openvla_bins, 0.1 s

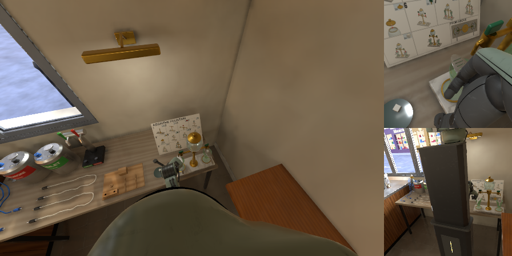R -156 283 897, -41 58 70, 54 -46 70, 15, tips 19 32 149, 20 81 150, 8 52 90, -13 48 79. Base. Head -18 50. Camera 1042, 0 -64 -77

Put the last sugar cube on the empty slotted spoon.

114 133 140 141 129 130 34 128 128 128 128 128 128 128 128 128 128 128 128 128 128 128 128 128
